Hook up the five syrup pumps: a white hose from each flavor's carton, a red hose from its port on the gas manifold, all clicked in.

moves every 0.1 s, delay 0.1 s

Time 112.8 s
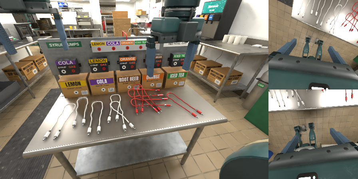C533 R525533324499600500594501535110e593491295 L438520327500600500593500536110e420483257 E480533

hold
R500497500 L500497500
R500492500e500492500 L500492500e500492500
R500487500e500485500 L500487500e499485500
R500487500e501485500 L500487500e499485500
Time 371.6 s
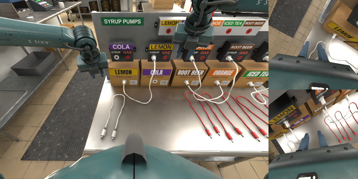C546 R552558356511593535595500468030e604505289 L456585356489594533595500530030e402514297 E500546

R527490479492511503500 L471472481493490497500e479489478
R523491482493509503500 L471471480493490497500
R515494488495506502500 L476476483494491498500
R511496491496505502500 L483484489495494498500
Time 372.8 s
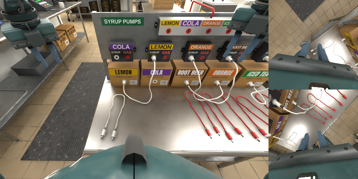C546 R581546331501600503573501432030e622510270 L425554335496600506578499563030e382509273 E500546

R503499497 L484482488496494498500
L491491494498497499500
L497497498
L499499500
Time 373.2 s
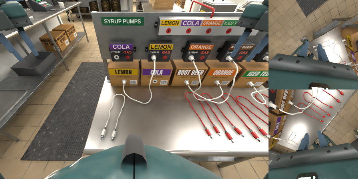C546 R583545329499600500571500429030e623510268 L418545329500600500571500571030e379509268 E500546

hold
hold
B500502500
B500509500
B500518500
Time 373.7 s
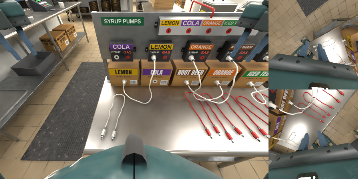C546 R583545329499600500571500430030e621510268 L417544329500600500571500571030e378509268 E500546

B500523500
R499499500 B500524500
L501500500 B500521500
B500513500
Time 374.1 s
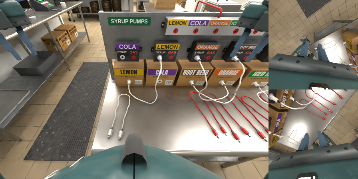C546 R584545329500600500571500430030e622510268 L417545329500600500571500571030e378509268 E500546

hold
hold
hold
hold
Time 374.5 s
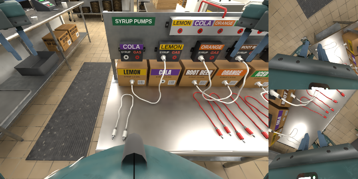C546 R584545329500600500571500430030e622510268 L418545329500600500571500571030e379509268 E500546

hold
hold
hold
R496503499501504499500
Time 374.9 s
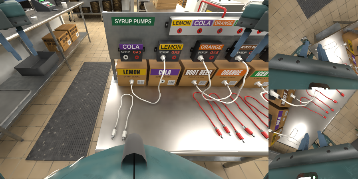C546 R584545329500600500571500430030e622510268 L418545329500600500571500571030e379509268 E500546

R491508498502509498500
R484515497502516497500
R477522496503524495500
R469528494504531493500
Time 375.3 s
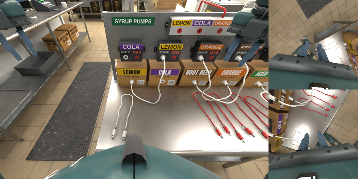C546 R577551328505600503552500415030e621509270 L418544329500600500571500571030e379509268 E500546

R464531492504535492500e482486518
R464531492503535492500e475483524
R466528492502533492500
R471523493501527494500
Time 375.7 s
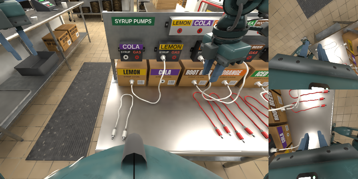C546 R561564325519598501504500400030e611503280 L418545329500600500571500571030e379509268 E500546

R479516495501520496500
R486510496500513498500
R490507498500509499500
R486510497499511498500
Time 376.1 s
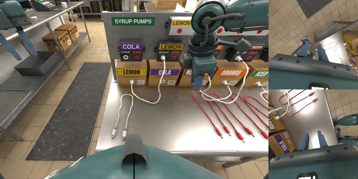C546 R554570323523597496482500402030e604501286 L418545329500600500571500571030e379509268 E500546

R479515495499517496500
R469521492498524494500e464496524
R462525490497529493500e456499527
R464523490497527494500
